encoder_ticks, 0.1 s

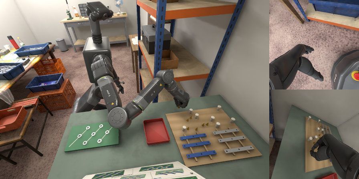R joints 25 67 -6 116 45 -92 53, 450 -447 918, 0 0 -100, 85 -52 0, 0, tips 15 38 124, 16 56 125, 6 43 72, -10 40 64, -21 39 58. L joints -1 42 -61 48 56 -7 65, 102 400 347, -26 -48 -84, -57 -62 53, 96, tips 15 12 123, 21 -106 124, 4 -106 125, -13 -107 122, -28 -104 102. Torso joints 239. Base. Camera 130 -885 1472, 10 76 -65, 98 -19 -6
2338,2808,1979,3371,2559,997,2652,0,15,38,124,16,56,125,6,43,72,-10,40,64,-21,39,58,2031,2524,1351,2590,2682,1971,2790,96,15,12,123,21,-106,124,4,-106,125,-13,-107,122,-28,-104,102,239,0,0,2048

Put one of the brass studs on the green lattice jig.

2367,2797,1961,3365,2559,990,2641,1,15,39,123,16,55,125,6,43,73,-10,40,65,-21,39,58,2031,2524,1352,2590,2681,1971,2790,96,15,12,123,21,-106,124,4,-106,125,-13,-107,122,-28,-104,102,239,0,0,2048
